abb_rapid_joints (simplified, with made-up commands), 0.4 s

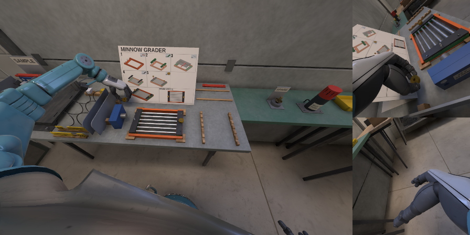R joints -29 74 -54 124 -49 -76 -132, 212 -399 783, 84 22 -49, 0 -91 -42, 96, tips 15 -12 123, 21 106 124, 4 106 125. L joints 56 64 -48 65 108 -75 -73, 501 449 919, 0 0 -100, -45 89 0, 19, tips 15 -28 124, 24 -63 126, 6 -62 125. Torso joints 320. Base. Head 18 52. Camera 135 24 1368, 58 19 -79, 32 -95 0
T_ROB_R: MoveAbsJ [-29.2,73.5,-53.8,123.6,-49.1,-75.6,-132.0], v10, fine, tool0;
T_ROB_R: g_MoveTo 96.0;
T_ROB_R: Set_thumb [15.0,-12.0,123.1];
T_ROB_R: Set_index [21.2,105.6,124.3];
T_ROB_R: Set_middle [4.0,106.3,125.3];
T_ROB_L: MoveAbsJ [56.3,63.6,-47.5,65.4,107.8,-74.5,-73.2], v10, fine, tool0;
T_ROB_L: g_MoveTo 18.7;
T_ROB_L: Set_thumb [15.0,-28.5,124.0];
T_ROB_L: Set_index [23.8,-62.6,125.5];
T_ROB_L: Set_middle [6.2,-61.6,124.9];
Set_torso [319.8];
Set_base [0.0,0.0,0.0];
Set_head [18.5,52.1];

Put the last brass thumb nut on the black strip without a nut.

T_ROB_R: MoveAbsJ [-29.3,73.6,-53.8,123.7,-49.1,-75.6,-131.9], v10, fine, tool0;
T_ROB_L: MoveAbsJ [54.2,75.5,-49.5,86.2,106.2,-60.5,-47.2], v300, fine, tool0;
T_ROB_L: g_MoveTo 3.1;
T_ROB_L: Set_thumb [16.9,-44.5,120.0];
T_ROB_L: Set_index [22.8,-54.1,123.5];
T_ROB_L: Set_middle [6.2,-55.1,122.9];
Set_base [-0.1,-0.1,0.0];
Set_head [18.4,52.1];
